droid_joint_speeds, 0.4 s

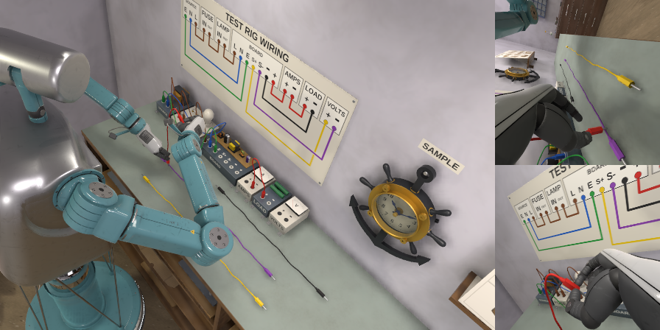R joints 62 40 -63 123 34 -45 104, 488 14 251, 2 87 -50, 100 0 5, 1, tips 17 35 106, 19 56 108, 6 45 65. L joints 69 47 -90 121 37 -36 -10, 448 69 68, 52 -6 -85, -1 100 -7, 12, tips 15 -28 125, 15 -66 126, 7 -43 74. Torso joints 297. Base. Camera -82 -793 1136, 52 44 -73, 74 -65 13

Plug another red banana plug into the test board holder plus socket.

[0.00, 0.00, 0.00, 0.00, 0.00, 0.00, 0.00, 1.00, 0.000, 0.000, 0.000, 0.000, 0.000, 0.000, 0.000, 0.000, 0.000, -0.05, -0.10, -0.03, -0.23, -0.01, 0.13, -0.07, 0.88, 0.000, 0.000, 0.000, 0.000, 0.000, 0.000, 0.000, 0.000, 0.000, 0.000, 0.000, 0.000, 0.000]
